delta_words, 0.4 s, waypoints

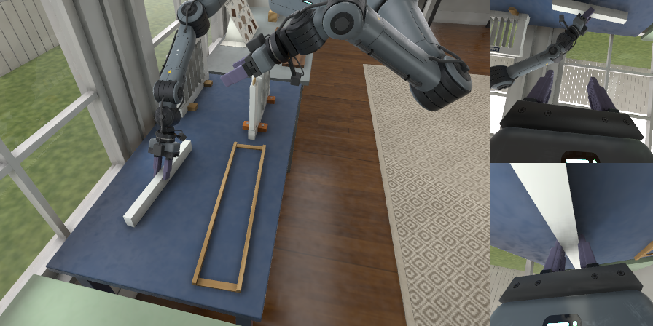R -294 727 713, -17 86 -48, 94 0 -33, 28. L -28 332 684, -76 58 29, -36 0 -93, 66. Base. Camera 767, 0 68 73, 100 0 0

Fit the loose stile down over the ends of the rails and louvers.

R up 32 close 28 L right 0 B500500500
